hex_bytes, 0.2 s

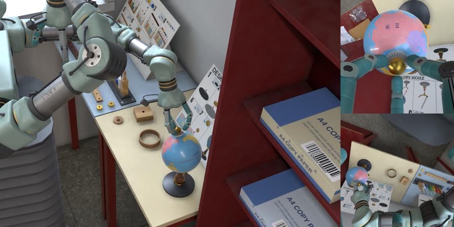R -249 922 1180, 0 100 0, -27 0 96, 142, tips 0 -82 147, 71 41 147, -71 41 147. L 107 1268 1211, 25 90 -34, -50 42 76, 32, tips 0 24 146, 20 -12 147, -21 -12 147. Base. Camera 1533, 5 70 71, 100 -7 0

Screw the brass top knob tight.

800800800800800800000800800800800800800800800800800800800800800800D728007DC8007EE80E802819811801800800800
